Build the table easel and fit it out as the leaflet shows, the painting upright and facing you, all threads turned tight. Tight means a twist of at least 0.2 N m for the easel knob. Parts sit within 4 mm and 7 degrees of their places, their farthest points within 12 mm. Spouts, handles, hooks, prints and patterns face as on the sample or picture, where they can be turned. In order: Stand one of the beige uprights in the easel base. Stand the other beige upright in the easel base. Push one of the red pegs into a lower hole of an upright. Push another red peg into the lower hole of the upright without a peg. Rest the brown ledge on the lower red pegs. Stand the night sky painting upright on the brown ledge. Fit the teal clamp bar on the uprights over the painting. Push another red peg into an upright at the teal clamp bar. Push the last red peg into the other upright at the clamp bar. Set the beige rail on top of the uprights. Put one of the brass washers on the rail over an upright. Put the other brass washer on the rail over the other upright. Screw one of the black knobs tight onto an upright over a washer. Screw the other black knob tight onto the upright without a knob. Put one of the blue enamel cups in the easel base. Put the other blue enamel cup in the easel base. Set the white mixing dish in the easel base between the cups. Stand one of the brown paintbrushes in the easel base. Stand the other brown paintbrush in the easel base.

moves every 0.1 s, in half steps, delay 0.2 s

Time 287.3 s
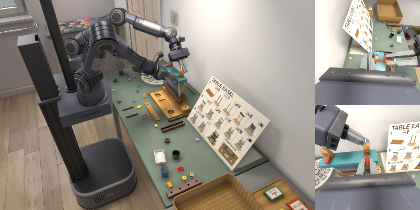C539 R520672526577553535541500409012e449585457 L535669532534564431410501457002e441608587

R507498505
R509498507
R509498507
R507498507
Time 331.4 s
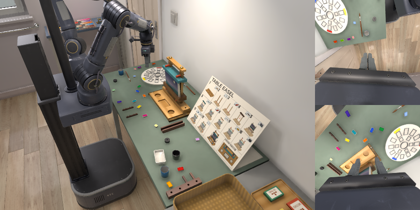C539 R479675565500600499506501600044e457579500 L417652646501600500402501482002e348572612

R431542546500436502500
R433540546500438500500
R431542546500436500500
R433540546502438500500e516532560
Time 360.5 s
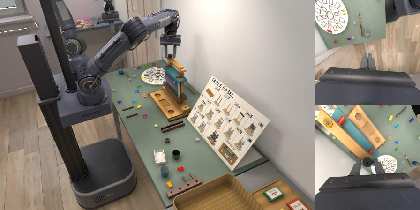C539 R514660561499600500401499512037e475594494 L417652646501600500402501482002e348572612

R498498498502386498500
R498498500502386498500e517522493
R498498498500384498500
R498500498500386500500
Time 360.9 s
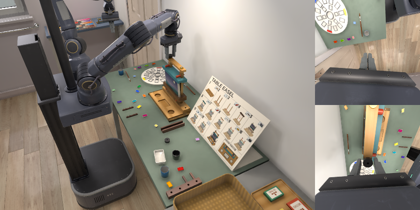C539 R514660561499600501425500434037e478598491 L417652646501600500402501482002e348572612

R498500498500384500500
R498498498502384500500e515524493
R498498498502388500488
R500498498502398498500
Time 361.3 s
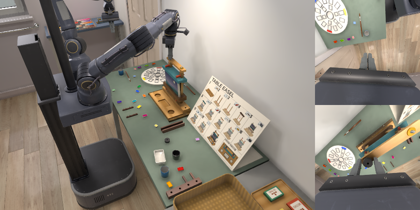C539 R514660561499600500510500400037e482604489 L417652646501600500402501482002e348572612

R498498500502418498500
R498500498500472500500e506510499
R498500498498528500500
R498500498498574500500
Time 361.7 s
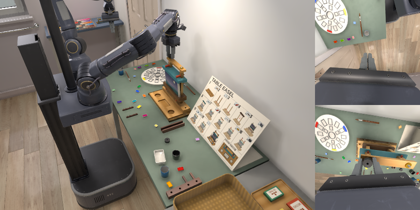C539 R514660561500600501568501427028e483606489 L417652646501600500402501482002e348572612

R498500498500602500497
R500500498500616502497e491484506
R498500498498616502500
R498500498498614500500
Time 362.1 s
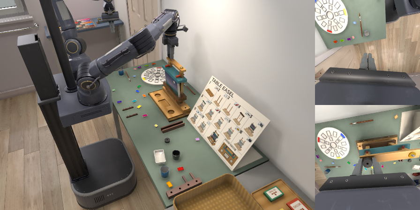C539 R514660561500600501517501402028e481603489 L417652646501600500402501482002e348572612

R498500498498612500500e487484508
R498500498498616500500
R498500498498618502500
R498500498498614502500
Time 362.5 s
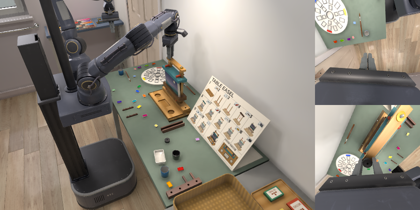C539 R514660561500600501447500415028e479600491 L417652646501600500402501482002e348572612

R498500498498614502500e489486510
R498500498498616502500
R497500496500616502500
R498500498500614502500
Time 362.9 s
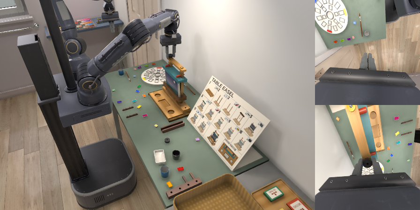C539 R515660561500600501401500484028e476596493 L417652646501600500402501482002e348572612

R498500498498614502500e490488514
R498500498498614502500
R498500498500614502500
R498500498500616502500
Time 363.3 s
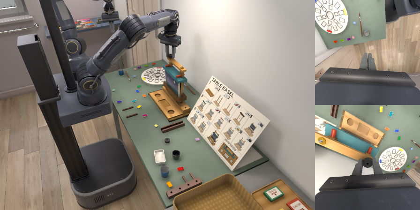C539 R515660561500600501423500564028e472592495 L417652646501600500402501482002e348572612

R498500498500614502500e490492514
R500500498500614500500
R500500498500614500500
R498500498500614502500
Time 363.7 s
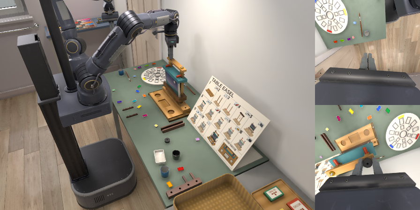C539 R514660561500600501496499600028e469589498 L417652646501600500402501482002e348572612

R498500498500616502500
R498500498498618502500e490492514
R498500498498616500500
R498500498498616500500
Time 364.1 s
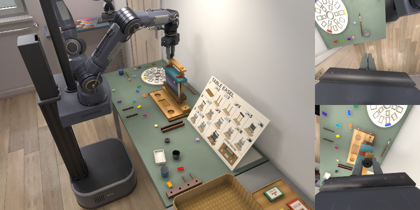C539 R514660561499600501572500570028e466586501 L417652646501600500402501482002e348572612

R498500498500612502509
R498500498500600502500
R498500498500584502500
R498500498500550502500
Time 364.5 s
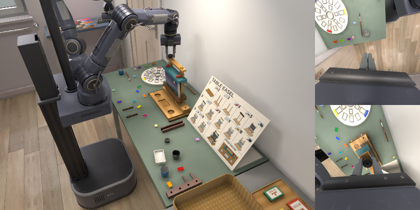C539 R515660561500600501600500493028e463584504 L417652646501600500402501482002e348572612

R500500498500520500500
hold
R498498498
R498498498500498500500
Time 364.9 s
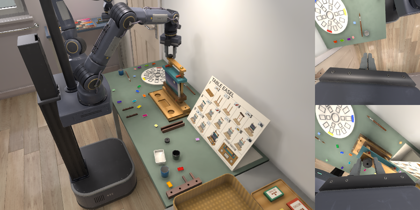C539 R515660561499600501589501454037e461583506 L417652646501600500402501482002e348572612

hold
hold
R498498498500478500500
R498498498500452500500e512508490
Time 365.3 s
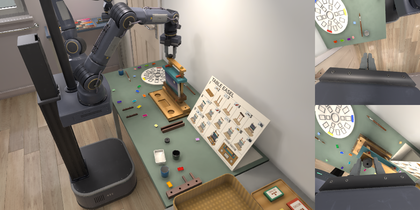C539 R514660561499600501589501454037e461583506 L417652646501600500402501482002e348572612

R500498498500420500500
R499500496502398500500
R497500496502388500500
R498498498502386498500
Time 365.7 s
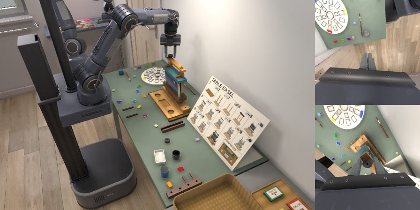C539 R515660561499600500600501495037e463584504 L417652646501600500402501482002e348572612

R498498500500386498500
R500498498500386500500e520516485
R500498498500386500500
R499500496502386500500
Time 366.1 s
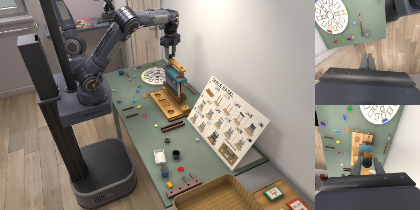C539 R514660561499600500562500578037e467587500 L417652646501600500402501482002e348572612

R498500498502382500500
R498500498500386500500
R498498498500386498500e518518487
R498498498502384500500
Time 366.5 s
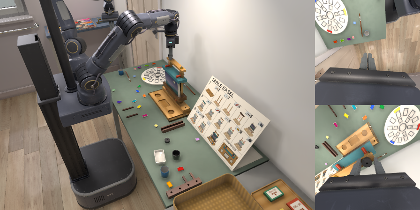C539 R515660561499600501493499600037e469588498 L417652646501600500402501482002e348572612

R498498498502384500500
R498500498500386498500
R498500498500384498500
R498498500500386500500e520522488
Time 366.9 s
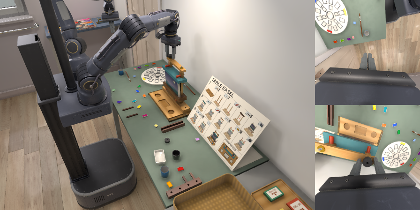C539 R514660561499600501421499561037e472592495 L417652646501600500402501482002e348572612

R500498498502384500500
R500500498502382500500
R498500498500384500500
R498498498500384498500
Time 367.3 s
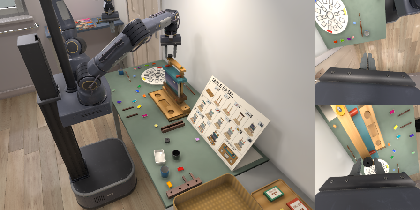C539 R515660561499600501402499482037e476596493 L417652646501600500402501482002e348572612

R498498500502386498500e517524491
R498498498502384500500
R498500498500384500500
R500500498500386498500
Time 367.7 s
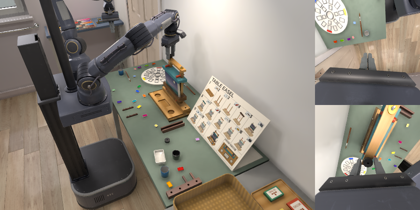C539 R514660561499600501449500414037e479599491 L417652646501600500402501482002e348572612

R498498498502386500500e515524493
R498498498502386500488
R500500498502400500500
R498500498500422500500
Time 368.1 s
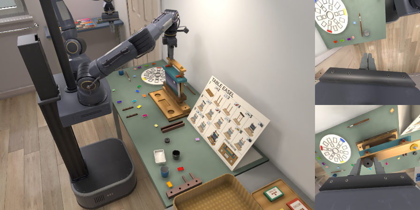C539 R514660561499600501531501405037e482604489 L417652646501600500402501482002e348572612

R498498498500472500500
R498498498500528498500e500498500
R498498498500576500500
R498498498500602500500
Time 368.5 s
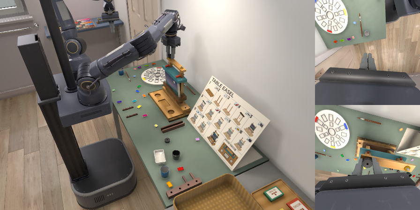C539 R515660561499600501565501424027e483607489 L417652646501600500402501482002e348572612

R498498498498612500500
R498498498498614500500e489482510
R498498498498618500500
R498498498500616500500
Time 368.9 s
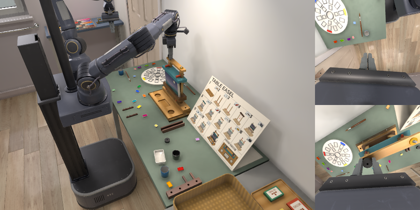C539 R514660561500600501486501401027e481602490 L417652646501600500402501482002e348572612

R498498498500614502500
R498498498498614502500e490486512
R500498500498614502500
R498498500498616500500
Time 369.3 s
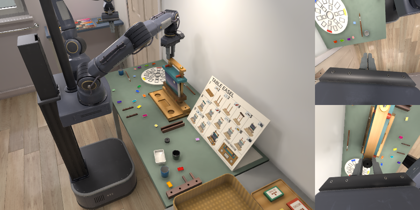C539 R514660561499600501417500444027e478598491 L417652646501600500402501482002e348572612

R498498498500618500500
R498498498500614500500e487486508
R498498498500614502500
R498498498500616502500
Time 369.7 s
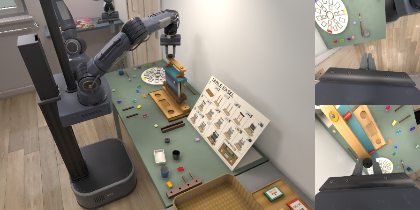C539 R514660561500600501401500515027e475594493 L417652646501600500402501482002e348572612

R498498498498616502500
R498498498498616500500
R500498498500616500500e490488512
R500498498500614500500
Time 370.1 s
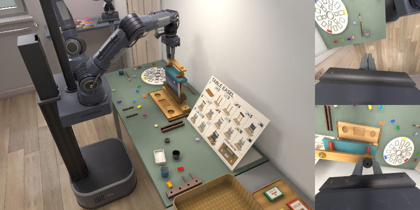C539 R514661561499600500455499590027e471590497 L417652646501600500402501482002e348572612

R500498498500616500500
R498498498500616500500
R498498498500616500500
R498498498498616502500e490492514
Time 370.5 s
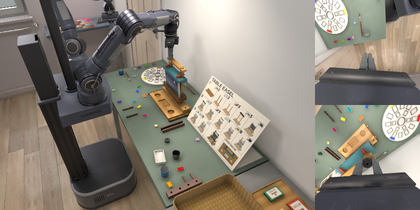C539 R514661561500600501537499593027e468587499 L417652646501600500402501482002e348572612

R498498498498614502500
R500498498500616500500
R498500498500614500500
R497500496500612500511
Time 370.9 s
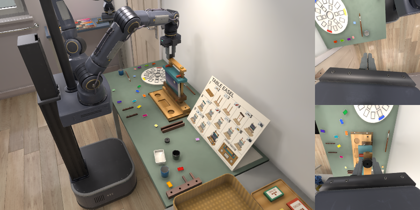C539 R515661561499600500590500543027e466586502 L417652646501600500402501482002e348572612

R498498498500602502500
R498498498500582502500e496500511
R498498498498550500500
hold
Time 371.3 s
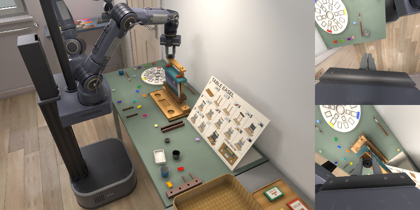C539 R515661561499600501595501467027e462583505 L417652646501600500402501482002e348572612

R498500498500502500500
R500500498
hold
hold
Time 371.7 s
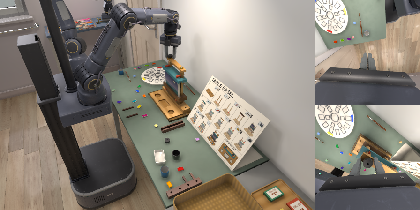C539 R514661561499600500589501454038e462583506 L417652646501600500402501482002e348572612

hold
R498498498500478500500
R498498498500452500500
R498500498502422500500
R498500498502398500500
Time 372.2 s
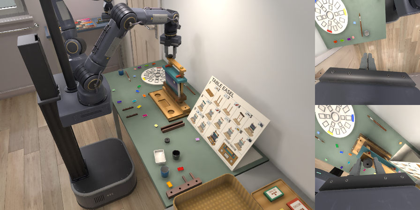C539 R514661561499600500591501460038e462583506 L417652646501600500402501482002e348572612

R499498496502388500500
R500498498500386500500e519514483
R500498498500384498500
R498500498502386498500
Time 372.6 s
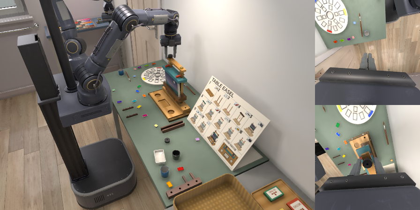C539 R514661561499600501597501526038e464585503 L417652646501600500402501482002e348572612

R498500498502386500500
R498498498500386500500
R498498498500384500500e520518487
R498498498500386500500
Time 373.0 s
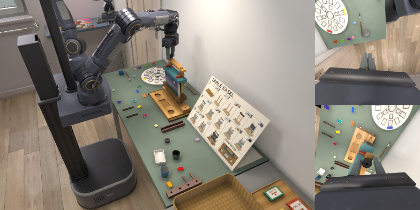C539 R514661561499600501535499594038e468588499 L417652646501600500402501482002e348572612

R500500498502386500500
R500498498502386500500
R498500498500384498500
R498500498500384498500e518520487
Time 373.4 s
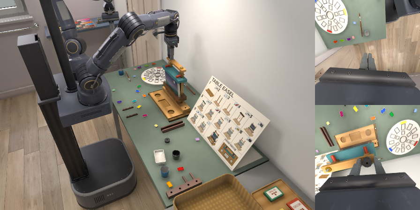C539 R514661561499600501463499593038e471590496 L417652646501600500402501482002e348572612

R498500498500384500500
R500498498502384500500
R498498498502384500500
R498500498500384500500
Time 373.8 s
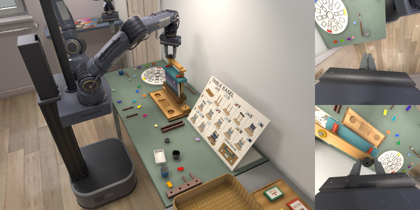C539 R514661561499600500406499534038e474594494 L417652646501600500402501482002e348572612

R498498498500384498500e519522491
R500498498502386498500
R498500498502388500500
R498500498500386500500
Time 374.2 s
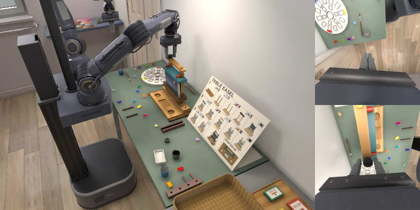C539 R514660561499600500418500442038e478599491 L417652646501600500402501482002e348572612

R498498498500386500500e515524495
R500498498502384498500
R498498498502386498500
R498500498500386500462e515524495
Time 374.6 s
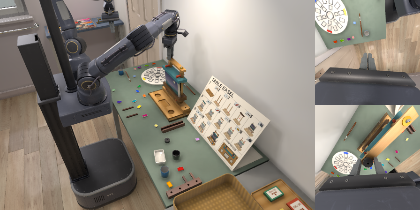C539 R514661561499600500488500401038e481603490 L417652646501600500402501482002e348572612

R498500500500398500500
R500500500502418500500
R498498498502450500500
hold
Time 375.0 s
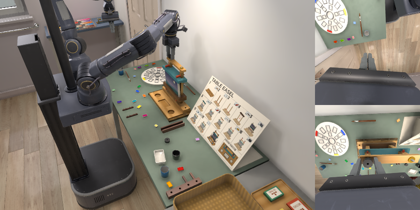C539 R514661561499600500561501420038e484607489 L417652646501600500402501482002e348572612

hold
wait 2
R498498498500500500500
hold
hold
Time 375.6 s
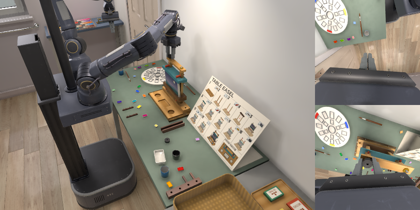C539 R514661561499600501572501431028e484607488 L417652646501600500402501482002e348572612

R498498498500522500500
R498498498500548500500
R498498498498574500500e495492505
R498498498498594500500
R498498498498606500500
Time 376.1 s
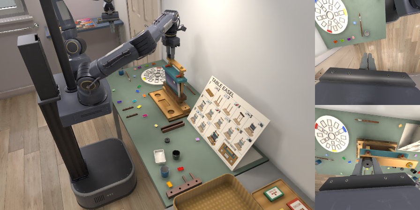C539 R514661561500600501547501412028e483606489 L417652646501600500402501482002e348572612

R498498498498602502500
R498498498500576502500
R498498498500552502500e499496504
R498498498498540502500
